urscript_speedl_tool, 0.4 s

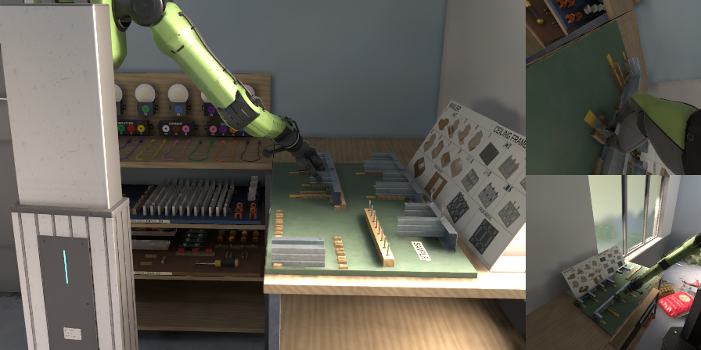R 183 531 1803, 59 76 -26, 26 12 96, 0, tips 14 37 124, 23 51 126, 6 53 125, -10 43 56. Base. Camera 579, 0 28 96, 100 0 0

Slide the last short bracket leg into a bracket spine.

speedl(in_tool([0.001, 0.006, -0.003, 0.00, 0.00, 0.00]), a=5)
rq_move(177)
set_thumb([0.001, -0.044, 0.001])
set_index([0.001, 0.052, -0.001])
set_middle([0.000, 0.040, 0.003])
set_ring([0.000, -0.005, 0.015])
set_base([0.000, 0.000, 0.000])
